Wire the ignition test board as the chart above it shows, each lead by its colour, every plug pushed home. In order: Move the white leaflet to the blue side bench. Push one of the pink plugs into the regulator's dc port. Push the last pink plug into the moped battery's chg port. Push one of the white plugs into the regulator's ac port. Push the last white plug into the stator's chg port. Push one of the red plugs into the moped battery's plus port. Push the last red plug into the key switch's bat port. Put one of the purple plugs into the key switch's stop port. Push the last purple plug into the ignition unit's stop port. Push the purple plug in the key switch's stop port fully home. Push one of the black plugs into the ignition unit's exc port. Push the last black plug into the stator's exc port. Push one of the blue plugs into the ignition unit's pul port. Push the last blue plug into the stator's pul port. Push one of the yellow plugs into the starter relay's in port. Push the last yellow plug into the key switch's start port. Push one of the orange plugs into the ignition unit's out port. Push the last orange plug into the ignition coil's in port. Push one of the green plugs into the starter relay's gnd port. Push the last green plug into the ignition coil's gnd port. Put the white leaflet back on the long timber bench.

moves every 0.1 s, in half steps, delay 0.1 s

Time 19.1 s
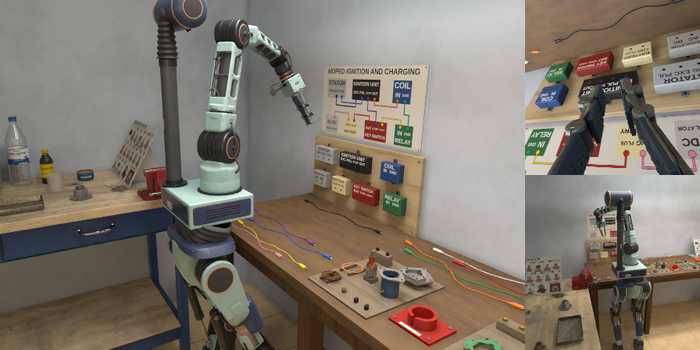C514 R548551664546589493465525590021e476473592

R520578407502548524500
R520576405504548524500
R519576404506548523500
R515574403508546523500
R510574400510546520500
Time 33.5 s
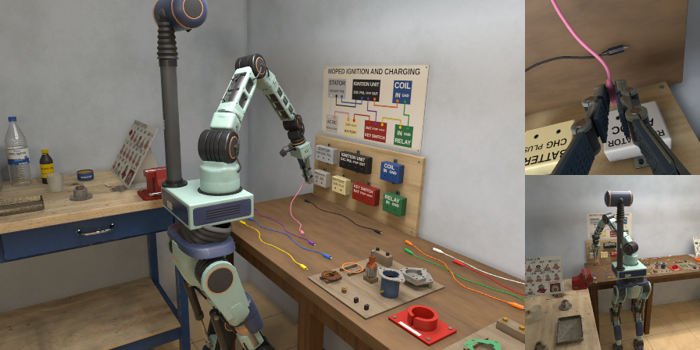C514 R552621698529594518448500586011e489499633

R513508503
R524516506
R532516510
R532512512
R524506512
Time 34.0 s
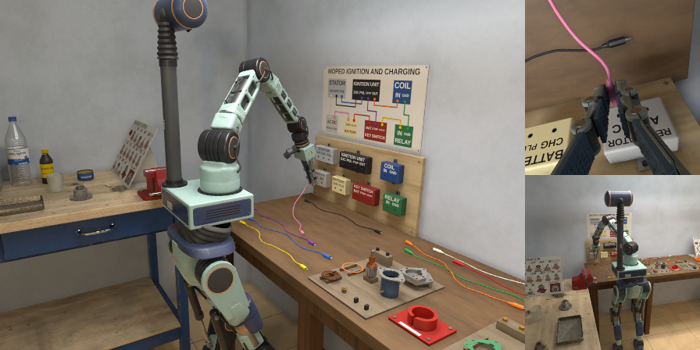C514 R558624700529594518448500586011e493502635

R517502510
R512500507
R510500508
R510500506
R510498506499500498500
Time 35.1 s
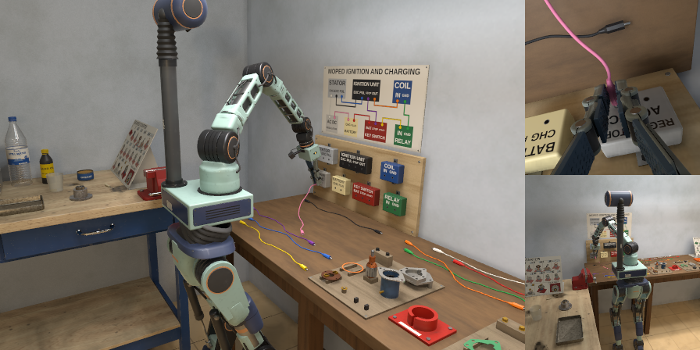C514 R562624702529594517448500586011e496506637

R521500515
R523498515
R520498513
R513498509
R508496506
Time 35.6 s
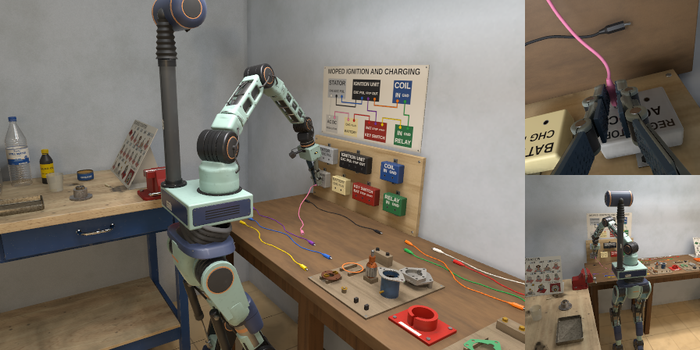C514 R562625702527595516448501586011e497508637

R505496505
R503496503
hold
hold
R495496497
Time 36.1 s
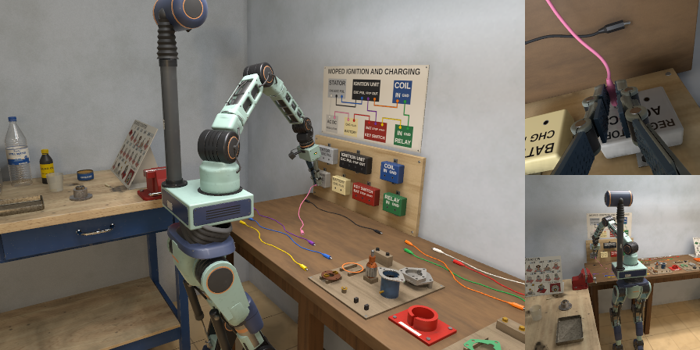C514 R562625702529594517448500586011e496506637

R488496493
R485494492
R490494494
hold
R500500500
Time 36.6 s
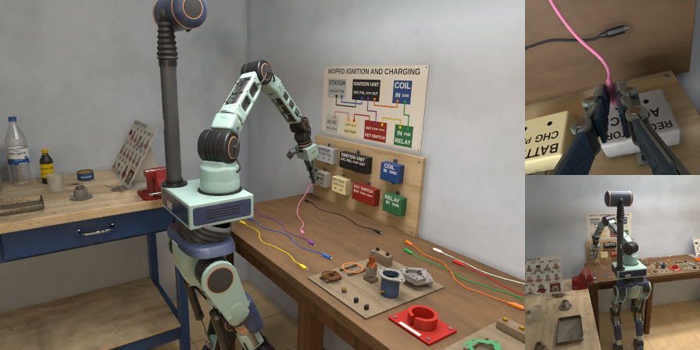C514 R560624701530594518448500586011e494504636

hold
hold
R502500501
R505500503
R507500504
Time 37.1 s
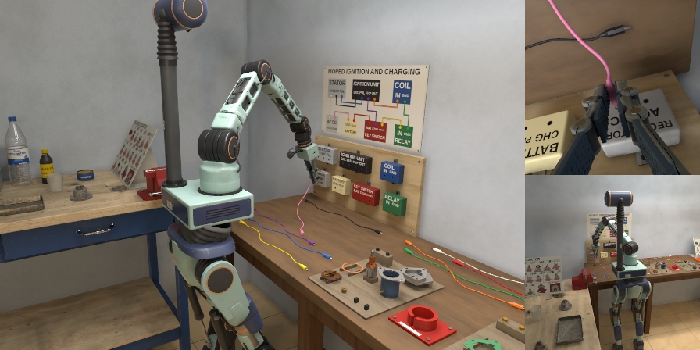C514 R561623701530594518448500586011e494504636

R508500506
R510500506
R510500508
R510498506
hold
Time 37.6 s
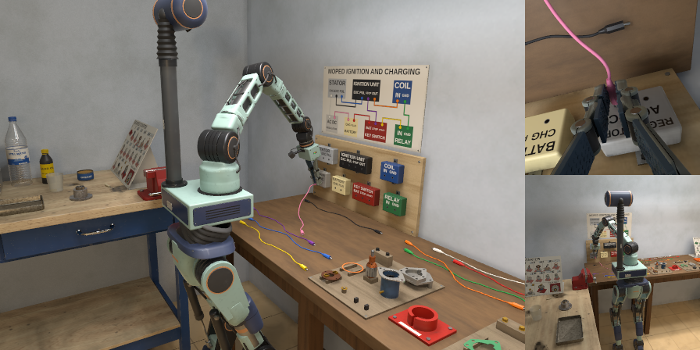C514 R562624702529594517448501586011e496506637

hold
R510496506
R513496509
R518498512
R520498513
R520498513
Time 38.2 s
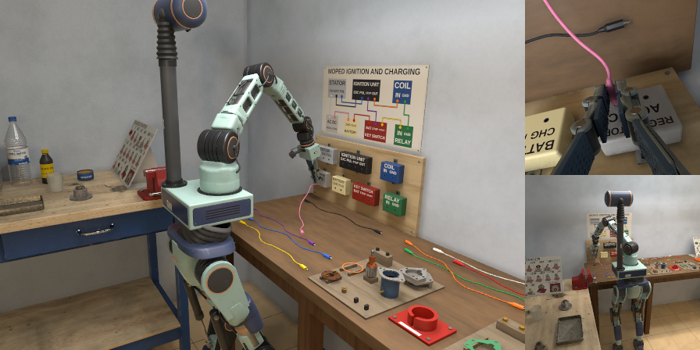C514 R563624702528595516448501586011e497507637

R515498510
R505498505
R500498500
R498498499
R495498497
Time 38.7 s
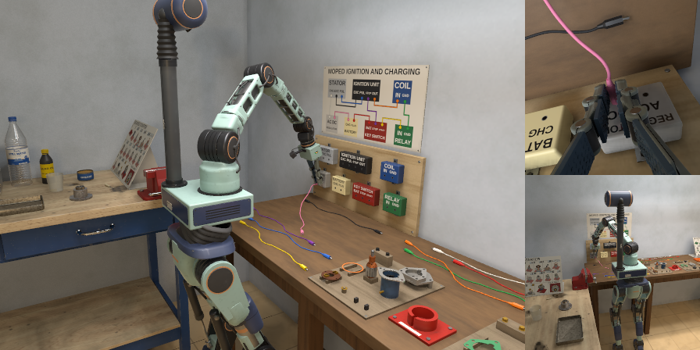C514 R563624703529594517448500586011e497507637

hold
hold
R496498499501500502510
hold
hold
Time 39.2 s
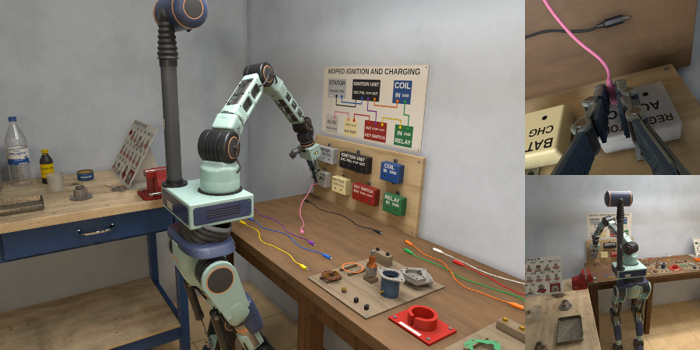C514 R563624703529594518448500586013e496506636

hold
R499496498
R491474490
R482448480500504500500
R485422459499516498500
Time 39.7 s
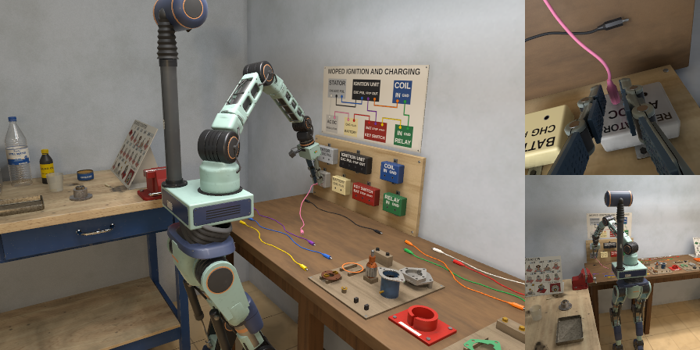C514 R562622702529594518448500586021e496504635

R493412436498528501500
R500420415498542501500
R504442401498554501500
R495474400498560501500
R486502402500562500500
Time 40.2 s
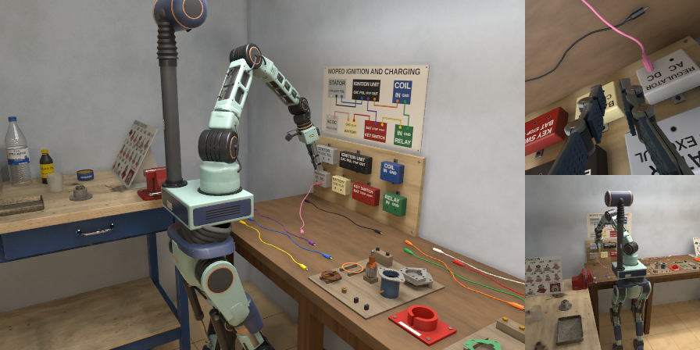C514 R560603686533594510471500596021e484490625

R478522404500564500500
R475532407498564501500
R473536408498564501500
R471536408498564501500
R471536408498562501500
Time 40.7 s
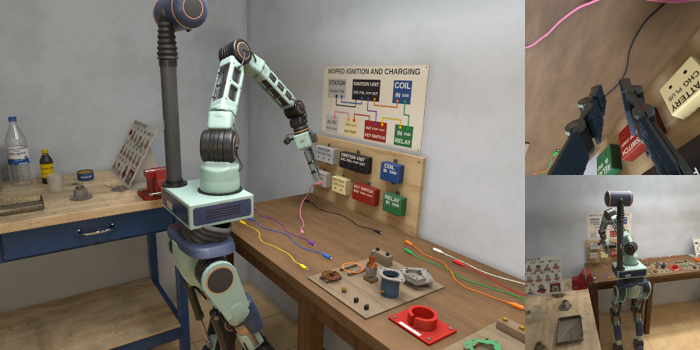C514 R554607658532594490534499594021e475488624

R471536408498562501500
R469534411498562501500
R469534411498562501500e494516522
R469536409498564501500
R469534411498562501500
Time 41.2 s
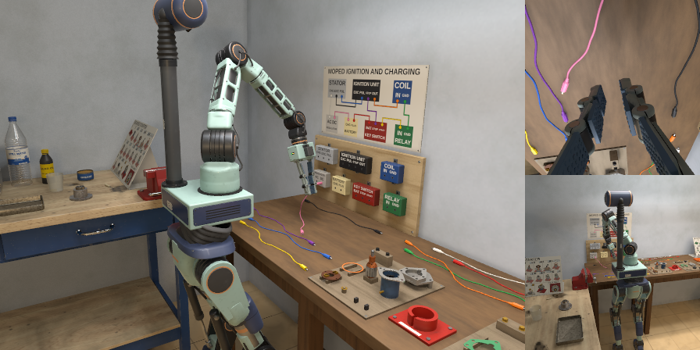C514 R546616633520594473581500559021e472491629

R472532412500560500500
R474530420500554500500
R479524437500544500500
R483518455500532500500
R492510477498516501500
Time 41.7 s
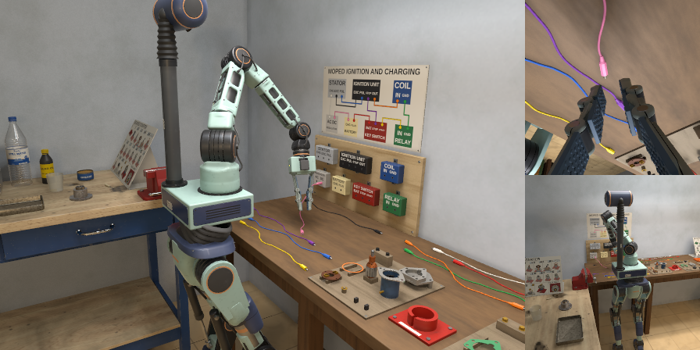C514 R539625612504594466599500511021e477494632

R498502494
R500500500500500500500
hold
R500500500
R499502502
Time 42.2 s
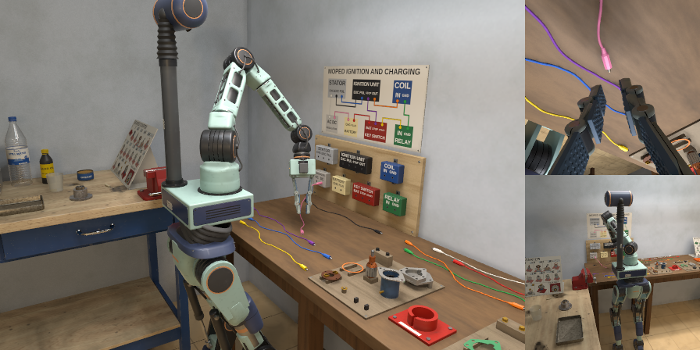C514 R538626608501594466600500503021e478495632

R499518502
R500538500500502500500
R500558500
R500568500500502500500
R500560500
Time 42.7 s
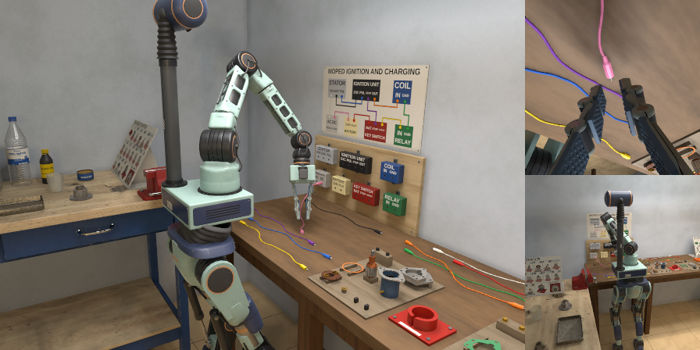C514 R538634609501594466600500502021e482500636

R500546500
R500528500
R498518501
R501510502
hold
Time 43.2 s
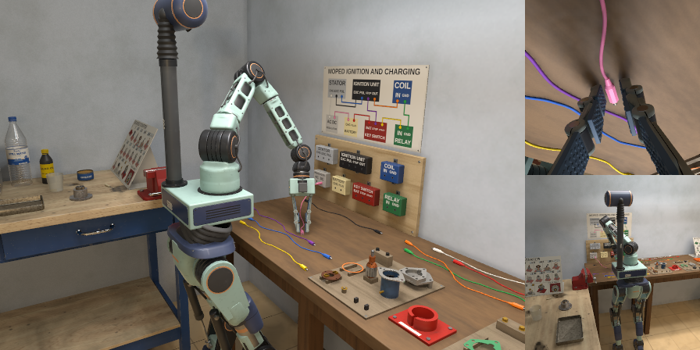C514 R537645609501594465600500502021e488507641

R500506500500500500490
R500506500500500500490
R500506500500500500490
R502506501500500500483
R502504501
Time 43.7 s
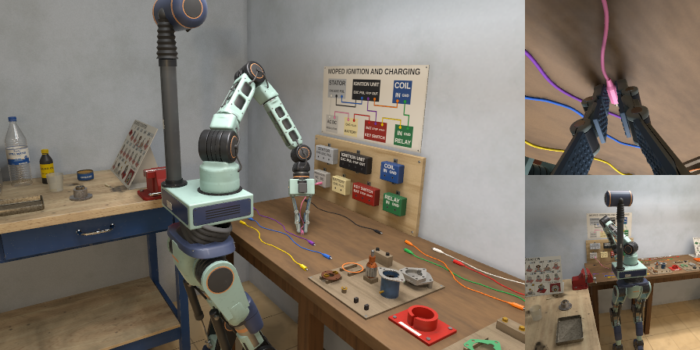C514 R537645609500594465600500502012e488507641

hold
hold
hold
hold
hold
R503474503
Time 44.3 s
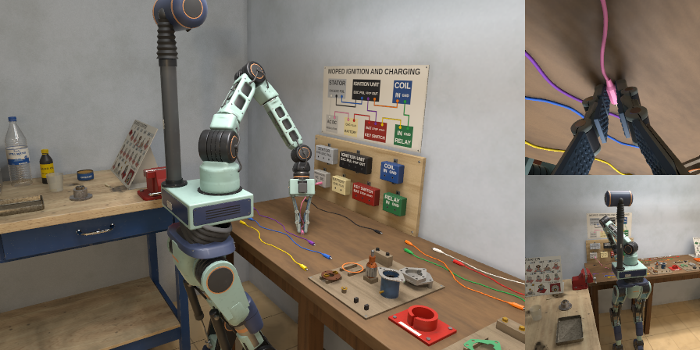C514 R537645609500594465600500502011e488507641

R508446514502496499500
R518430545500484500500
R532432578498472501500
R541448605498462501500
R545468612500454500500
